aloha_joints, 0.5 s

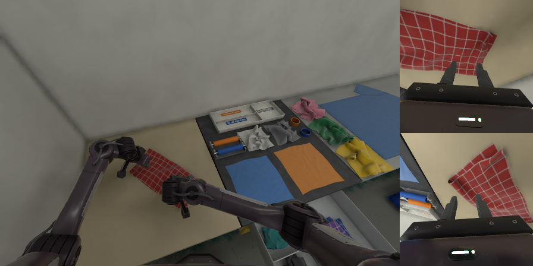R joints 31 9 -75 86 -16 -83 66, 442 64 897, 49 -11 -87, -33 90 -30, 39. L joints 16 22 -6 80 -60 -65 42, 550 272 898, 28 0 -96, 38 92 11, 42. Torso joints 882. Base. Head 0 49. Camera 134 2 1591, 66 0 -75, 0 -100 0
[0.274, 0.383, -0.113, 1.403, -1.046, -1.135, 0.727, 0.38, 0.538, 0.154, -1.316, 1.500, -0.284, -1.457, 1.149, 0.36, 0.882, 0.000, 0.000, 0.000, 0.001, 0.849]

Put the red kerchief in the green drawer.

[0.256, 0.304, -0.109, 1.469, -1.136, -1.276, 0.807, 0.38, 0.654, 0.222, -1.462, 1.563, -0.351, -1.409, 1.054, 0.36, 0.882, 0.000, 0.000, 0.000, 0.001, 0.849]
